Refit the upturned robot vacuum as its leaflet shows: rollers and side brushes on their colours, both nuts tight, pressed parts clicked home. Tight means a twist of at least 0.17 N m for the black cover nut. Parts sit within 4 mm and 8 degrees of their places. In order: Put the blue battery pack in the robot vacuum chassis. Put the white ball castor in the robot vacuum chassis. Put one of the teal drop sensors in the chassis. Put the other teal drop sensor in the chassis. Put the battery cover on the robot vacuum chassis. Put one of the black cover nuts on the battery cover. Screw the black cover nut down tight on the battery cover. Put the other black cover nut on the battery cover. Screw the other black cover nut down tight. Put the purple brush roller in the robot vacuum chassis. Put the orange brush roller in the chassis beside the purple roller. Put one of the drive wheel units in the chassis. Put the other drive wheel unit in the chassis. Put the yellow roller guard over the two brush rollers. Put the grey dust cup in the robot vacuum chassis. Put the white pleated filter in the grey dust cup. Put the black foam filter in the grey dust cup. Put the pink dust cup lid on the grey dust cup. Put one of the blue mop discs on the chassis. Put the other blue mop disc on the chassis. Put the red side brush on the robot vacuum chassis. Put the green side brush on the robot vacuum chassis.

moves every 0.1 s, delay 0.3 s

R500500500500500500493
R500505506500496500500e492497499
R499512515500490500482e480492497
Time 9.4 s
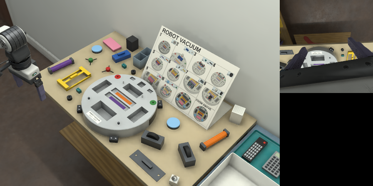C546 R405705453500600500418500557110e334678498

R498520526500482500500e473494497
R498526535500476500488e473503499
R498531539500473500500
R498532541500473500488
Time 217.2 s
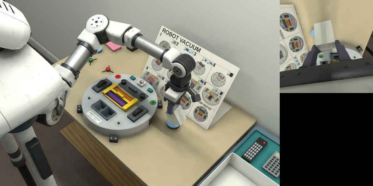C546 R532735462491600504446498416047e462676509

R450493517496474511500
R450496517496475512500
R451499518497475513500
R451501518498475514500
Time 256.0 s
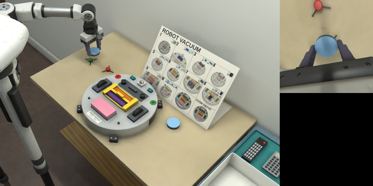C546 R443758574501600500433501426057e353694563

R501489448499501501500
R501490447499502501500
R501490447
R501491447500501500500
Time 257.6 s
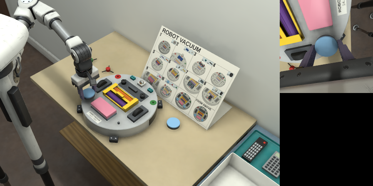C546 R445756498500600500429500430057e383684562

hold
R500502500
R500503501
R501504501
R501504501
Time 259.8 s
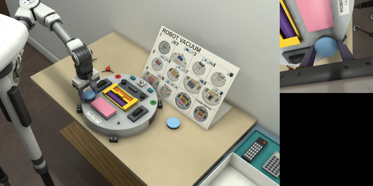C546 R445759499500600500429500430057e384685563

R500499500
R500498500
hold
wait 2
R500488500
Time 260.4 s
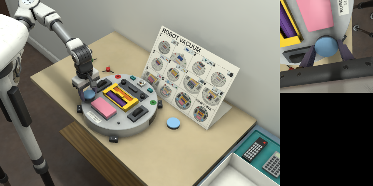C546 R445758498500600500429500430057e383685563

R500476502
R499474516
R499480533500500501500
R499491545501500501500
R499500550
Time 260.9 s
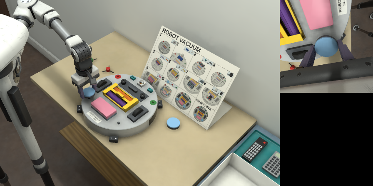C546 R445753499500600500429500430057e382683562

R499506552
R499507553501500501500
R500508553502500501500
R500509552
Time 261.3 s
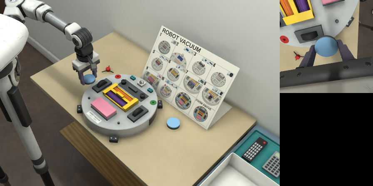C546 R445748516500600501429500430057e368683563

R499510552502500500500
R499511552
R499511551502499501500
R499510552
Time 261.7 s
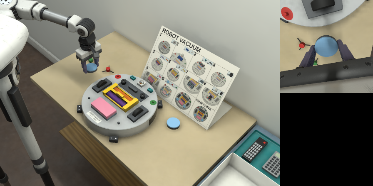C546 R444752539499600501429500430057e358686562

R500510552502500500500
R500510551
R500511551
R500511552502500500500
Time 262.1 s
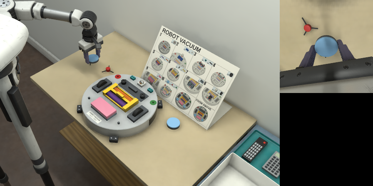C546 R443757561497600503429500429057e355690562

R500511552502500501500
R500511550
R500516541501500500500
R500521531502500500500
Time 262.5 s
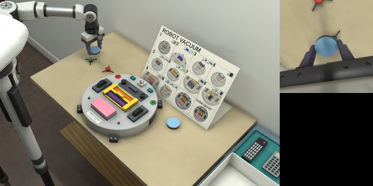C546 R442761584497600504429501429057e356693563

R501521518
R501517507
R501510501
hold
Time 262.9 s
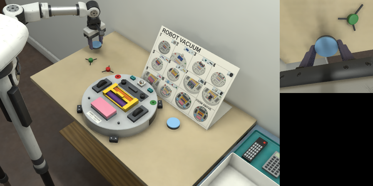C546 R442768602496600505429501429057e361698564

hold
hold
hold
R500501500
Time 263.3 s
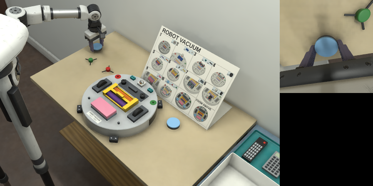C546 R442773604496600506429502429057e362701565

R500502500
R500503500
R500503500
R500503500
R500503500
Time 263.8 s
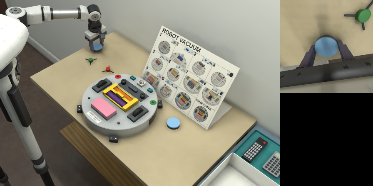C546 R442774604496600506429502429057e362701565

R500503500
R500503500
R500503500
R500503500
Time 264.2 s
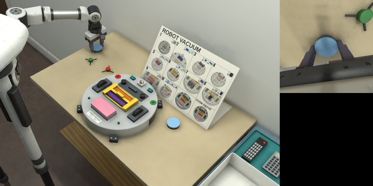C546 R442775604496600506429502429057e362702565

R500503500
R500505500
R500500500
hold
hold
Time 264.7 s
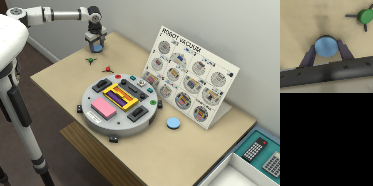C546 R442776604496600506429502429057e363702565

hold
hold
hold
R500500500500500500521
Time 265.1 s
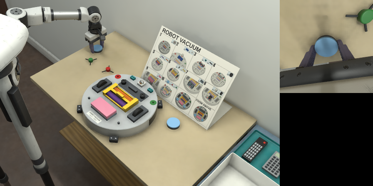C546 R442776604496600506429502429057e363702565

hold
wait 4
R500498500
R500488500
R500478500499500499500
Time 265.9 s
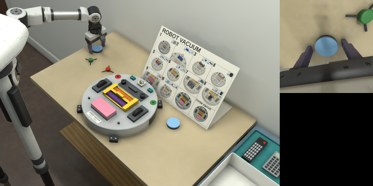C546 R442776604496600506429502429078e363702565

R500474500496500498500
R500478500495500497500
R500494500496500498500
R500507500
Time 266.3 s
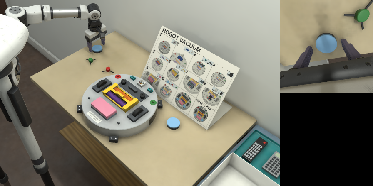C546 R442771604497600506429502429078e362700565

R500509500499500500500
hold
hold
R501501500
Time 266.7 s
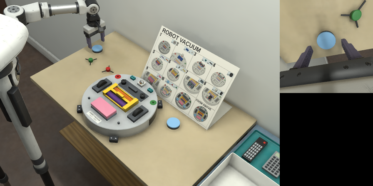C546 R442767604500600500429500429078e361699564

R501509500500496500500
R500516499500493500500
R500518500
R500515500
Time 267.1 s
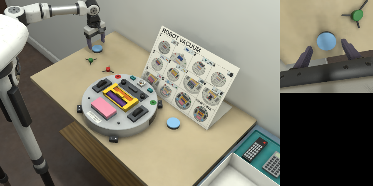C546 R442769604500600500430500429078e362700565

R500508500
R500503500
R500500500
R500500500500499500468
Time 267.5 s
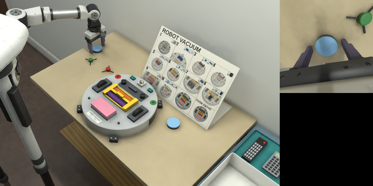C546 R442776603500600500434500425078e362703565

hold
hold
hold
hold
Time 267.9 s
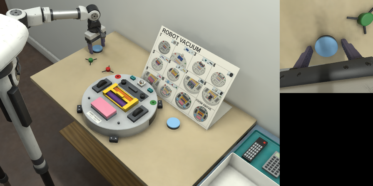C546 R442776604500600500434500425078e362703565

hold
hold
hold
R500493500
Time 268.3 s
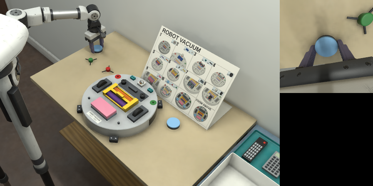C546 R442776604500600500434500425057e362703565

R500481500
R500473490
R500471474500501500500
R500476461
R501483452499501500500
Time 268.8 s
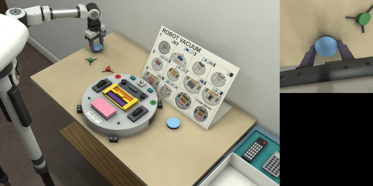C546 R442772604500600500434500425057e362701565

R501488448499501500500
R501488447
R500489447499501500500
R501489447
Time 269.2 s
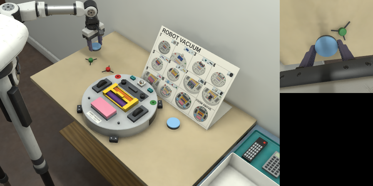C546 R443762588500600500433500425057e356695563

R501489447499501501500
R501489447
R501489447499501500500
R501489447e510493500
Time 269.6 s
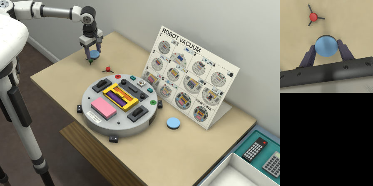C546 R443757566501600500432501426057e353690562

R501490447500502500500e513494501
R501491447
R501491447499501500500
R501493447499501500500
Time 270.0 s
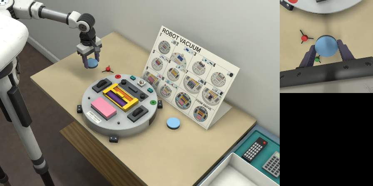C546 R444752543500600500432500427057e356686562

R501495447
R501498446499501500500
R501506453499501500500
R500518465
